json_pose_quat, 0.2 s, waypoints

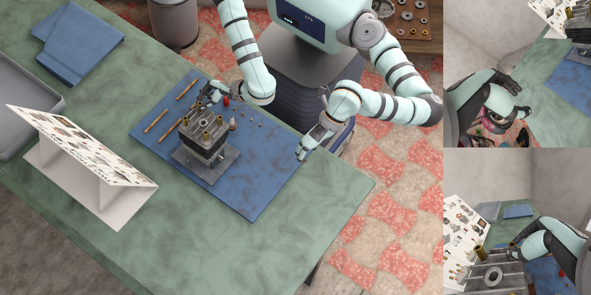R 572 -40 241, 69 -31 -65, -41 -91 0, 2, tips 13 29 104, 13 49 105, 6 38 53. L 538 307 285, 0 1 -100, -99 17 0, 34, tips 13 -16 104, 17 -63 105, 4 -63 105. Base. Camera 1276 623 1719, -37 -31 -87, -62 79 -2
{"right": {"position": [0.572, -0.040, 0.241], "rotation": [0.090, 0.888, -0.189, 0.410], "gripper": 0.002, "thumb": [0.013, 0.029, 0.104], "index": [0.013, 0.049, 0.105], "middle": [0.006, 0.038, 0.053]}, "left": {"position": [0.538, 0.307, 0.285], "rotation": [0.003, -0.643, 0.765, 0.001], "gripper": 0.034, "thumb": [0.013, -0.016, 0.104], "index": [0.017, -0.063, 0.105], "middle": [0.004, -0.063, 0.105]}, "base": [0.000, 0.000, 0.000]}

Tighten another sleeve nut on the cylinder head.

{"right": {"position": [0.572, -0.041, 0.241], "rotation": [0.090, 0.887, -0.189, 0.411], "gripper": 0.000, "thumb": [0.013, 0.028, 0.104], "index": [0.013, 0.049, 0.106]}, "left": {"position": [0.538, 0.306, 0.286], "middle": [0.004, -0.062, 0.105]}}
